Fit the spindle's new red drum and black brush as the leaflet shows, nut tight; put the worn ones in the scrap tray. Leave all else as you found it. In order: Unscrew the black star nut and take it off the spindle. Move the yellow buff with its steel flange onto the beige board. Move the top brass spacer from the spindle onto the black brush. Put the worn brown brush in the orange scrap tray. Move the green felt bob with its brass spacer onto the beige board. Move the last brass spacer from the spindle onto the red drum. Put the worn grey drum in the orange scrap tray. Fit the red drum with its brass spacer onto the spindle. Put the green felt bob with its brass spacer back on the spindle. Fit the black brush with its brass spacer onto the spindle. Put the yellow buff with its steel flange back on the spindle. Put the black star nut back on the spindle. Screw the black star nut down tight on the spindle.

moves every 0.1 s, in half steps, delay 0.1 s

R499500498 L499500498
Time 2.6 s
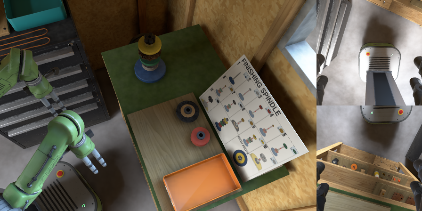C564 R441730312500600500433500574126t518426647i518574647m482574647r482426647e395695256 L397730366500600500567500426126t518574647i518426647m482426647r482574647e333695332

B504500498
B515500494
B530499488
R506502506 L506502506 B542499482
B549498479
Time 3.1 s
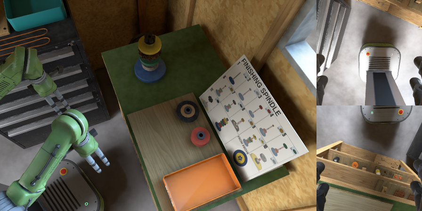C564 R448730314501600501435500576126t518426647i518574647m482574647r482426647e402696262 L406730370501600500565500424126t518574647i518426647m482426647r482574647e343696340

B550498479
B545498481
B534499485
B519500492
hold
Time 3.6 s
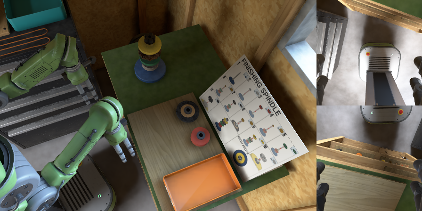C564 R468731323499600500440500580126t518426647i518574647m482574647r482426647e416695271 L429731381500600500560500420126t518574647i518426647m482426647r482574647e361695352

hold
hold
hold
hold
hold
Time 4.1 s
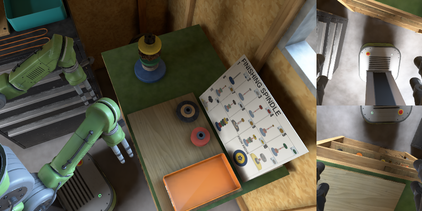C564 R466730322500600500440500580126t518426647i518574647m482574647r482426647e416695271 L427730379500600500560500420126t518574647i518426647m482426647r482574647e361695352

hold
hold
hold
R500500500500488496500 L513506507t500497500i500503500m500503500r500497500
R509504504498474492500 L535516522500502500500t500492500i500509500m500509500r500491500
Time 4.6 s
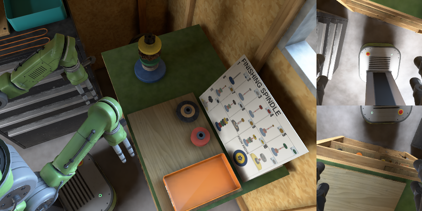C564 R467730322501600500438500578126t518426647i518574647m482574647r482426647e416696271 L428731380500600500561500420126t518573647i518427647m482427647r482573647e362696353

R518506508498454488500e505518504 L566518541t500488500i500512500m500512500r500488500e528506514
R524508514496436484500 L590510555500504500500t500489500i500511500m500511500r500489500
R528508517493424479500e504512503 L604486563501504502500t500492500i500511500m500511500r500489500e609484552
R530506520493418474500e499500498 L605458565500504500500t500494500i500511500m500511500r500489500e614470556
R530502525492416473500e500520500 L597434563501504497500t500495500i500511500m500511500r500489500e600440552
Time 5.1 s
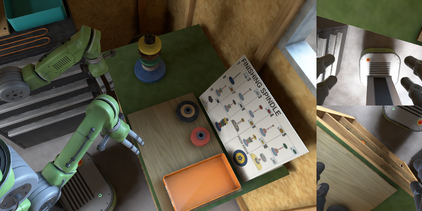C564 R474732326516599500407516532126t518426647i518574647m482574647r482426647e417699271 L450730393498600499558501419097t518558647i518444647m482444647r482556647e385692364

R527498528490416474500 L588416559503504496500t500495500i500511500m500511500r500489500e589418549
R525496532488416470500 L579406555503504496500t500493500i500511500m500511500r500489500
R526492538487418468500 L575396552503504496500t500492500i500511500m500511500r500489500
R525492541484418468500 L569394551t500491500i500512500m500512500r500488500
R525486545484420468500 L567392550501502497500t500491500i500505500m500505500r500495500
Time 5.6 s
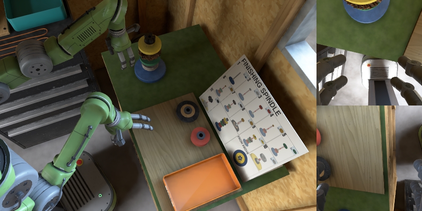C564 R482731335538592508417538459126t518426647i518574647m482574647r482426647e417702271 L471707407498600500555501417070t518547647i518461647m482461647r482539647e407669375

R521482550482420464500 L565394551501504497500t500491500i500505500m500505500r500495500
R518478552481422462500 L563400552t500491500i500504500m500504500r500496500
R512476555480424461500 L559424552503504496500t500499499i500504499m500504499r500496499
R509472557481426458500 L552456549t500494499i500513498m500513498r500487498
R506468561481426453500 L543502545503504496500t500496500i500501500m500501500r500499500
